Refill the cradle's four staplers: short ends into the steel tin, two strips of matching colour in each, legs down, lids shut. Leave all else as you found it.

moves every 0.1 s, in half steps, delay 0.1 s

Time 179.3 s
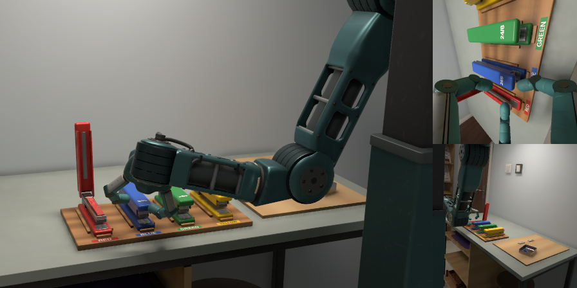C514 R464592522475576560484557420045t500469637i527516636m473515637e537570495

R445420542486496485500
R440426554484500490500
R439430561481500494500
R440432565480498496500
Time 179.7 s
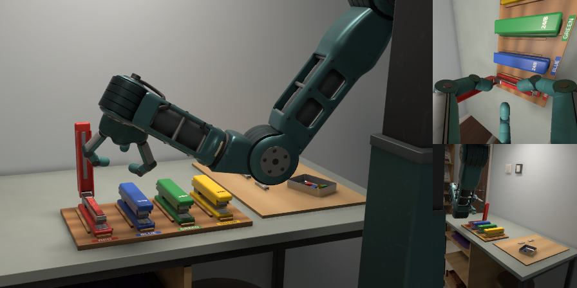C514 R452576531482585550491549413045t500469637i527516636m473515637e523563497

R439436567479494494500
R438444568480488490500
R437460571480482487500
R442478568480478485500
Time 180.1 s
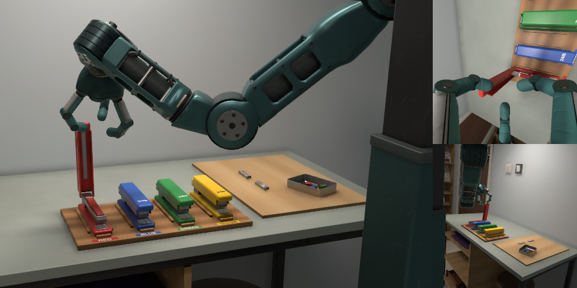C514 R439564545486592535499536407045t500469637i527516636m473515637e507550506

R457502552481482489500
R472524534488486493500
R489544510494492496500
R502548490500498500500
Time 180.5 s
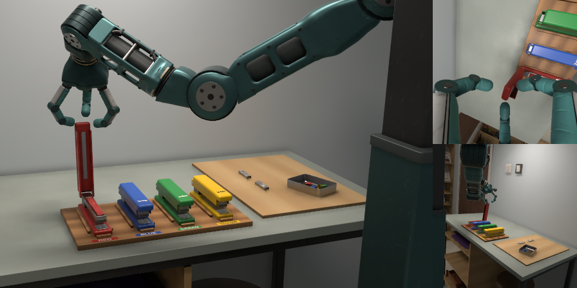C514 R431565555490597523513524404045t500469637i527516636m473515637e499540516

R509530469504504505500
R514504455508512507500
R516492450508522512500
R516494450507528514500
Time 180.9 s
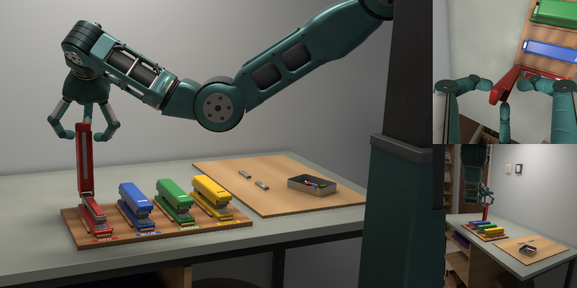C514 R433570548488596527507528404045t500469637i527516636m473515637e502544513

R515500448507528514500
R519508444510522511500
R525520437515512508500
R528532431520504510500
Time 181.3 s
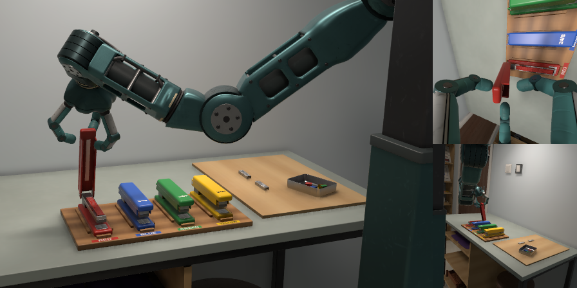C514 R437571537484592536487534407045t500469637i527516636m473515637e504547504

R529550432520502510500
R526564443520500508500
R520574455520500508500
R516578463520500508500
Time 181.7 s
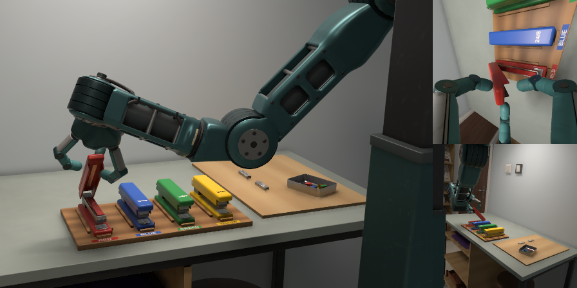C514 R442582524478584549483547413045t500469637i527516636m473515637e513555495

R510570475517500507500
R508558485513500505500
R505546491511500504500
R503536492506500504500
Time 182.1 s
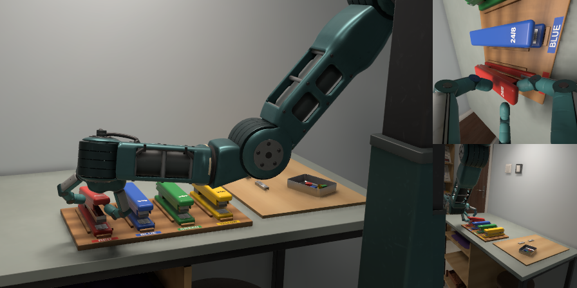C514 R444595519475576559480556420045t500469637i527516636m473515637e518559491

R506520481504500503500
R513506472
R511498477
hold
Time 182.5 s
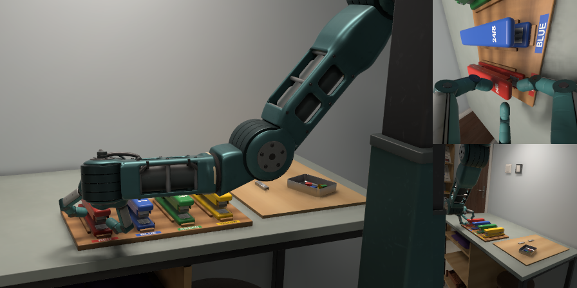C514 R446599515473574562479558421045t500469637i527516636m473515637e519559489

hold
hold
hold
R500500500
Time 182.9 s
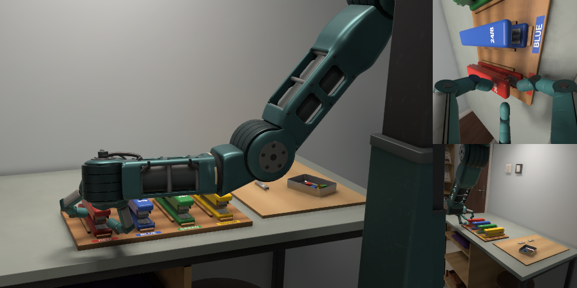C514 R446599515473574561479558421045t500469637i527516636m473515637e519559488

hold
hold
R505478491
R508452480
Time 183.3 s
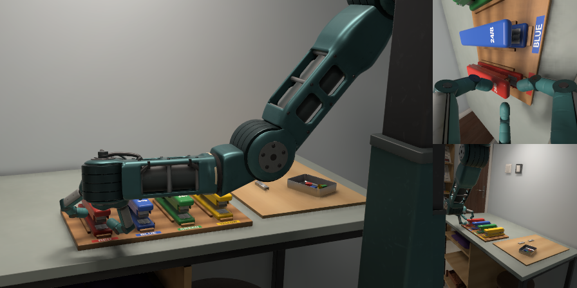C514 R446599514473574561479558421045t500469637i527516636m473515637e519559488

R510428475
R513414476
R510418480
R507438483
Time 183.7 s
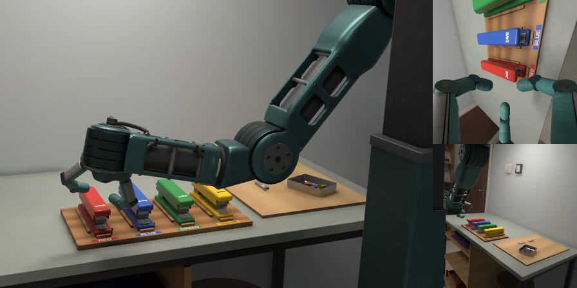C514 R448583509473574561480558421045t500469637i527516636m473515637e520559486

R505466491
hold
hold
hold
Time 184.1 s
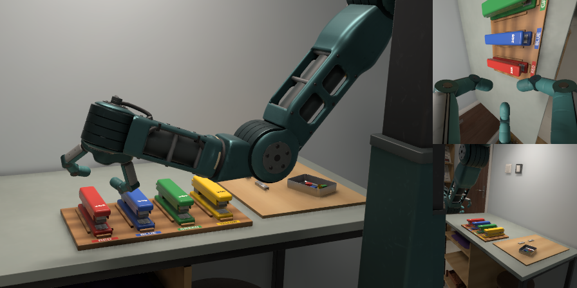C514 R449577508473574561480558421045t500469637i527516636m473515637e520558485

hold
hold
hold
hold
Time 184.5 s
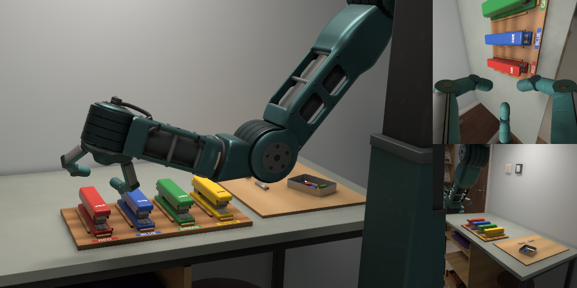C514 R449577508473574561479558421045t500469637i527516636m473515637e520558485

hold
hold
hold
hold
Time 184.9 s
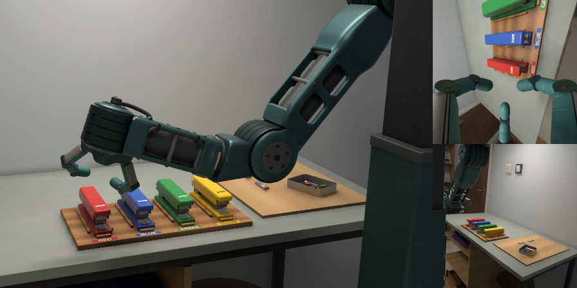C514 R449577508473574561479558421045t500469637i527516636m473515637e520558485

done
